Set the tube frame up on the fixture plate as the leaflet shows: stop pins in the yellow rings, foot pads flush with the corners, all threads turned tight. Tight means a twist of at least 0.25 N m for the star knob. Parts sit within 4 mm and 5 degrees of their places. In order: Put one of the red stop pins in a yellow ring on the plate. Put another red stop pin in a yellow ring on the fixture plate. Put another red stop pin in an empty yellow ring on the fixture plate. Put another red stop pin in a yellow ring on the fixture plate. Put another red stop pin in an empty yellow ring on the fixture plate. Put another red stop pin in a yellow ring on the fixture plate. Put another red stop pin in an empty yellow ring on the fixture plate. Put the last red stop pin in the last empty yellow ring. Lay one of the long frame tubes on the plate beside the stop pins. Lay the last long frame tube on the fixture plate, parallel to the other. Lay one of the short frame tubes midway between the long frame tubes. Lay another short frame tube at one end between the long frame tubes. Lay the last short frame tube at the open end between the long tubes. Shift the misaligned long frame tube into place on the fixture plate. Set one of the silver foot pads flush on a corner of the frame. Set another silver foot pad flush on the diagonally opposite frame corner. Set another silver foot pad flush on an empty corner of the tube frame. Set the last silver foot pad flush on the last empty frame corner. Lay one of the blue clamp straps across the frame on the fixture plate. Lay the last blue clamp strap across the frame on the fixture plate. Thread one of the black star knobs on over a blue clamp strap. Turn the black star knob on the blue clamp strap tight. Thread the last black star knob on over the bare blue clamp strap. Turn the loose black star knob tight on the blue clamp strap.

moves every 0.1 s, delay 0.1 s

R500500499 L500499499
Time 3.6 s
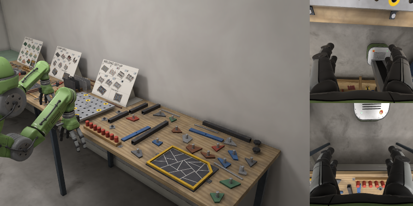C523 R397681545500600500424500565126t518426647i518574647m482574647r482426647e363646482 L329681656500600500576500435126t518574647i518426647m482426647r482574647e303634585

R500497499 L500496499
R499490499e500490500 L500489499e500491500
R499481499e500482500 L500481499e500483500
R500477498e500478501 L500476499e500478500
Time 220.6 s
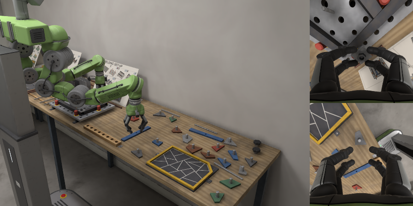C523 R475674568499600500403499476037t519473647i518527647m482526646r482474646e402632580 L397687721501600500498500600019t518518630i518483631m482484630r482517630e336638673

L455499531
L455500531501499501500
L456500531
L457500531500499500500
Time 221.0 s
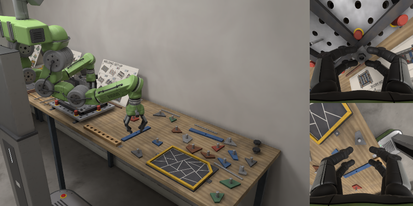C523 R475674568499600500403499476037t519473647i518527647m482526646r482474646e402632580 L378688735500600500497500600019t518518630i518483631m482484630r482517630e328639677

L458500529500499500500
L461501526e489505511
L466503523501499501500
L473506518
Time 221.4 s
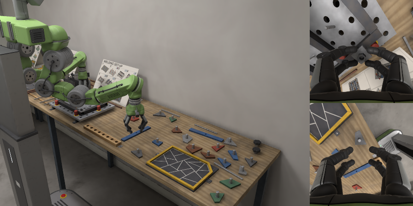C523 R475674568499600500403499476037t519473647i518527647m482526646r482474646e402633580 L360688747501600499496501600019t518518630i518483631m482484630r482517630e323641681

L480508514
L489511507
L496512502
L499509499
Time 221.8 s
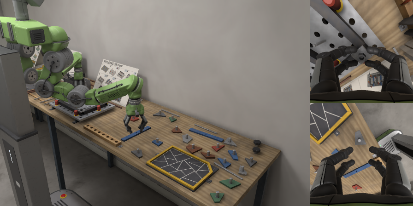C523 R475674568499600500403499476037t519473647i518527647m482526646r482474646e402633580 L354693752500600500495500600019t518518630i518483631m482484630r482517630e322643683

L499504499
hold
hold
hold
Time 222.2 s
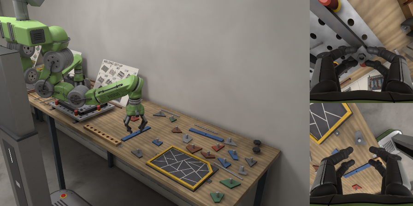C523 R475674568499600500403499476037t519473647i518527647m482526646r482474646e402633580 L353694752500600500495500600019t518518630i518483631m482484630r482517630e322643682

hold
hold
L500499499
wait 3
L500500499499498500500
L501501499498497501500
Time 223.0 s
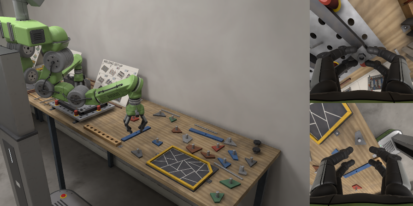C523 R475674568499600500403499476037t519473647i518527647m482526646r482474646e402633580 L354694752500600500495500600019t518518630i518483631m482484630r482517630e322643683

L500503499499498501500
L499505499
L499507499
L499507499
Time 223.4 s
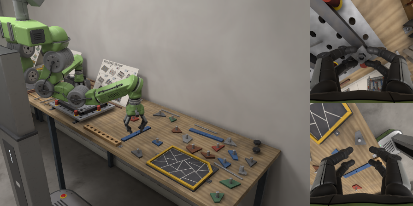C523 R475674568499600500403499476037t519473647i518527647m482526646r482474646e402633580 L354697752499600498492501600019t518518630i518483631m482484630r482517630e322643683

L499504499
hold
hold
Lt500496498i500507497m500506497r500493497
L500499499t500499500i500501500m500501500r500499500
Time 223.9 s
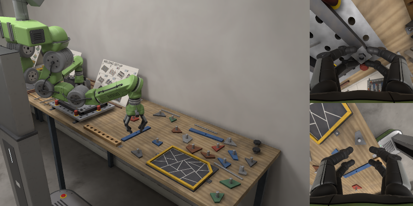C523 R475674568499600500403499476037t519473647i518527647m482526646r482474646e402633580 L354698752499600499492501600019t518518630i518483631m482484630r482517630e322644683

Lt500501500i500499500m500499500r500501500
Lt500502500i500498500m500498500r500502500
Lt500503500i500497500m500497500r500503500
Lt500504500i500496500m500496500r500504500
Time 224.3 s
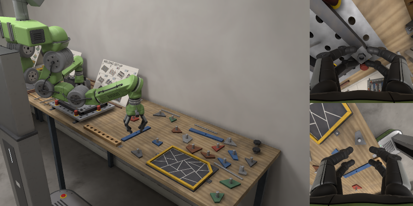C523 R475674568499600500403499476037t519473647i518527647m482526646r482474646e402633580 L354698751499600499492501600022t518520630i518482631m482483631r482518630e322644683

Lt500505500i500494500m500493500r500507500
Lr500507500
Lt500502500r500504500
Lr500501500
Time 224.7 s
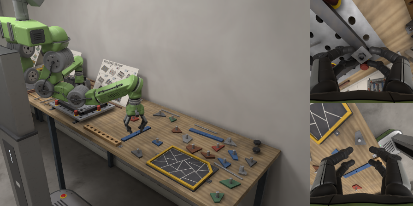C523 R475674568499600500403499476037t519473647i518527647m482526646r482474646e402633580 L354698751499600499492501600032t518525630i518477631m482477631r482525630e322644683

R499500500500501500500 L498498500
R500502506500504500500 L499492500
R501504515500509500500t500497500i500503500m500503500r500496500 L499483499
R501507529500516500500t500496500i500504500m500505500r500495500 L496469499
